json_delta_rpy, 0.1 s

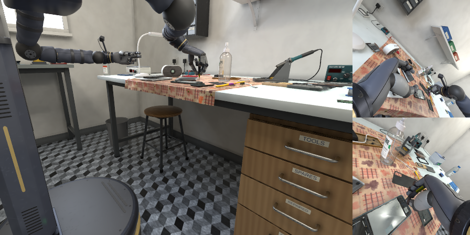R 604 -130 816, 16 -8 -98, 68 -71 17, 4, tips 16 37 123, 23 56 124, 6 55 124, -10 40 63, -21 39 56. L 470 230 905, 29 -96 0, -96 -29 0, 35, tips 15 -22 124, 24 -72 125, 6 -72 125, -10 -40 66, -22 -39 59. Base. Camera -69 -724 856, 63 72 -29, 75 -66 0

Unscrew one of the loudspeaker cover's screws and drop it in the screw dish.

{"right": {"position": {"x": 0.3, "y": -0.4, "z": -0.2}, "rotation": {"roll": 0.0, "pitch": 0.0, "yaw": 1.2}, "grip": 0.00, "little": {"little_x": -0.2, "little_y": 0.1, "little_z": -1.2}}}
